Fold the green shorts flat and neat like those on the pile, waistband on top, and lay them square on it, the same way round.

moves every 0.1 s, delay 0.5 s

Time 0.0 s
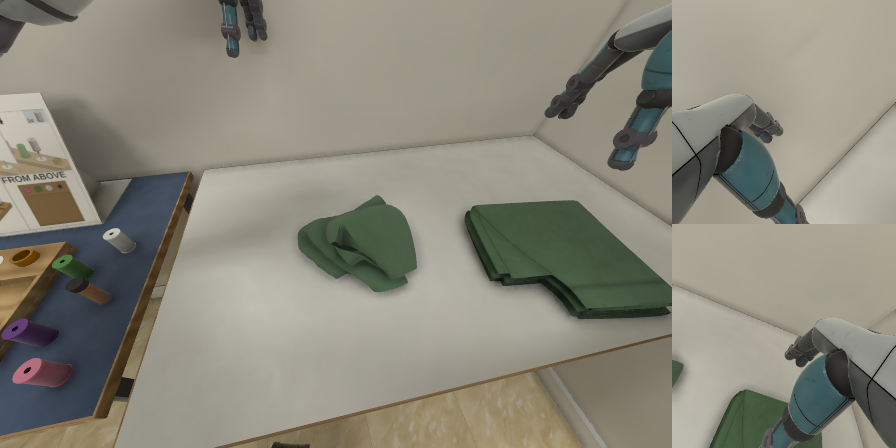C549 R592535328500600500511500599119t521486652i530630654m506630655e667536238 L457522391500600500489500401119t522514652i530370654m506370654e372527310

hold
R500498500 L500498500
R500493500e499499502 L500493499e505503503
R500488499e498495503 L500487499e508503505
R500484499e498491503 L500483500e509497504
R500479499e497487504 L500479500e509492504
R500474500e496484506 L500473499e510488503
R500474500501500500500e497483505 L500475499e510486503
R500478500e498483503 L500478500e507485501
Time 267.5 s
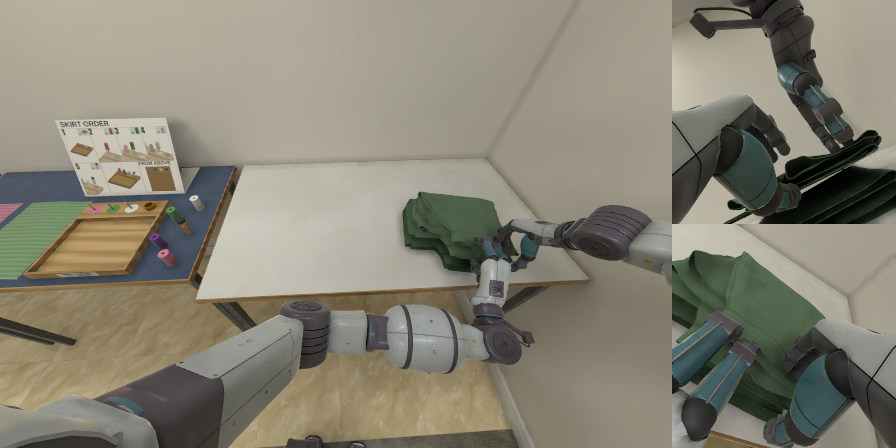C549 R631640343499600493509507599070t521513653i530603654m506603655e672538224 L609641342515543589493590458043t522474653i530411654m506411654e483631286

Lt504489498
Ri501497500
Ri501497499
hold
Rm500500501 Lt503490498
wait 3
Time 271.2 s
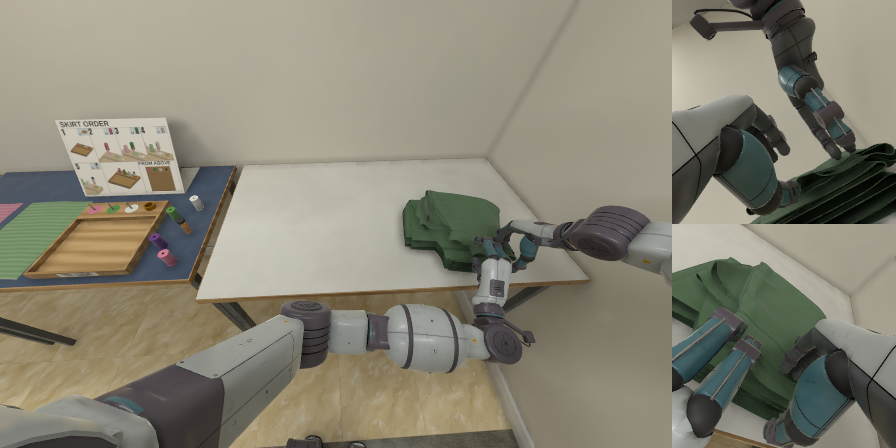C549 R631641343499600492508508599070t521513653i530603655m505603654e672538225 L610640343515542589493591458040t522471653i530411654m506411654e483631286

L500511498
L500511497
L499509495
L499504492
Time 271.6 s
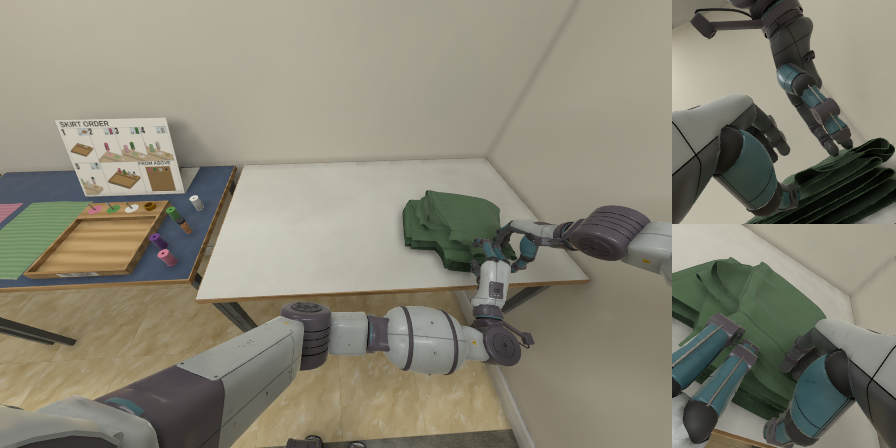C549 R631641343499600492508508599070t521513653i530603654m505603654e672538225 L609643342515542589493591458042t521473653i530411654m506411654e484632284

L499501489
L499500488e499502499
L498500488
L498500490
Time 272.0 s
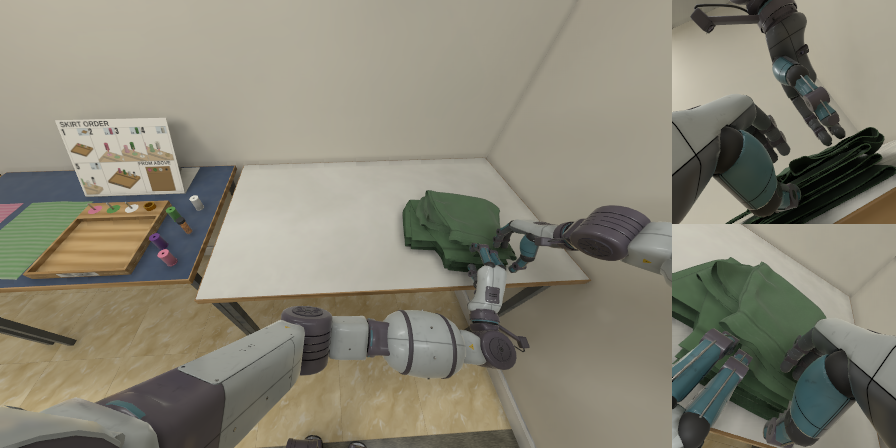C549 R631641343499600492508508599070t521513653i530603654m505603654e672538225 L609648340515542589493591458042t521473653i530411654m506411654e484633282

L499500491
L499500494
L499500496
hold
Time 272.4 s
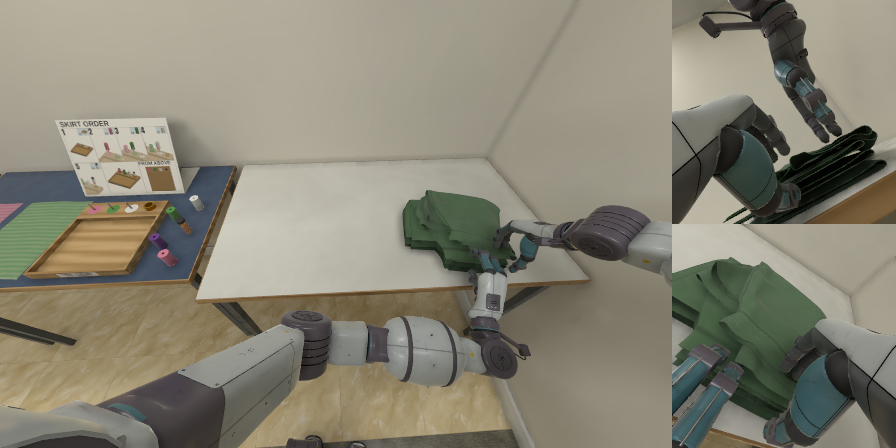C549 R631640343499600492508508599070t521513653i530603654m505603654e672538224 L609648336515542589493591458042t521473653i530411654m506411654e483634281

hold
hold
L498498498t500503500i500497500m500497500
L495496495499500500500t500507500i500493500m500493500
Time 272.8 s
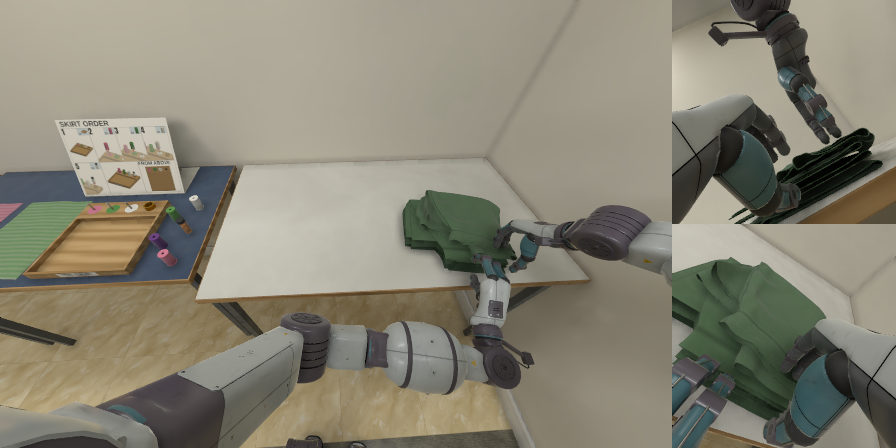C549 R631640343499600492508508599070t521513653i530603654m505603654e672538224 L608648332515542589493591458042t521473653i530411654m506411654e483635280

L489492491497500501500t500510500i500491500m500490500
L483488488496500501500t500511500i500490500m500489500
L478485486495501501500t500510500i500490500m500490500e477504504
L475483487494501501500t500507500
L473480492494500501500
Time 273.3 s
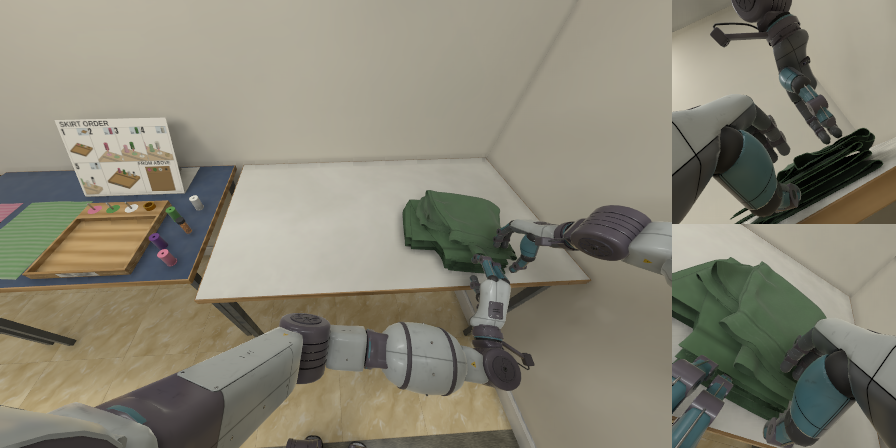C549 R631640343499600492508508599070t521513653i530603654m505603654e672538224 L607647331515543589493590458045t521475653i530409654m506409654e481636280

L473481497493500501500
L473481505490501502500e475500509
L474481513488501502500e476497512
L476482521487501502500e478495512
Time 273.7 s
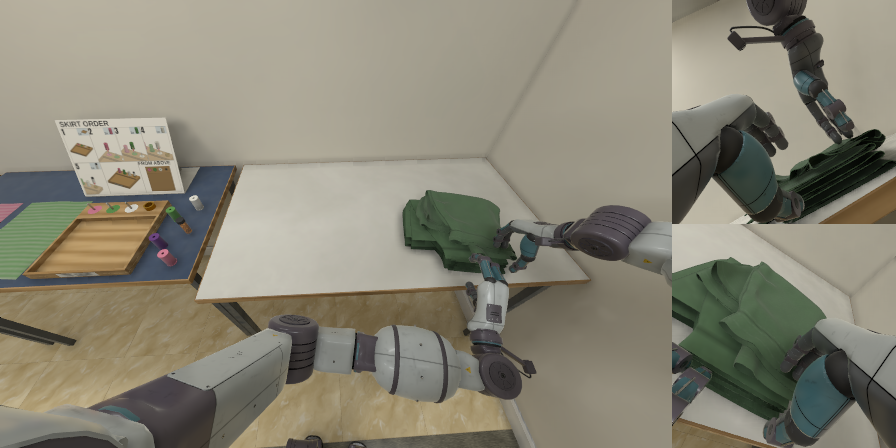C549 R631640343499600492508508599070t521513653i530603654m505603654e672538225 L600642326516549586491587452071t521487653i530396654m506396654e471638281

L478484524488501502500e480494511
L480486526489501501500e483494512
L481487528489501501500e485493513
L483487530488501501500e488491515
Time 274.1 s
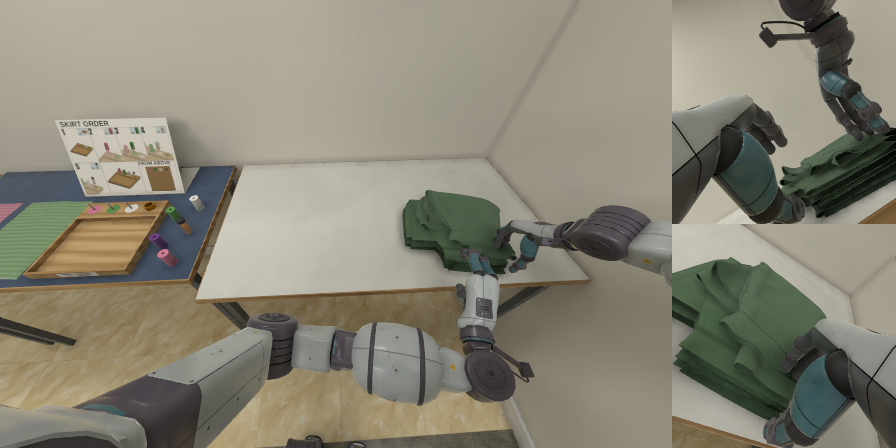C549 R631640343499600492508508599070t521513653i530603654m505603654e672538225 L587634326516561578488579440075t521490653i530394654m506394654e460638284

L486488532488501502500e490489516
L490490533488502502500e495488516
L493491535487502501500e499488516
L499495536487501502500e506487516
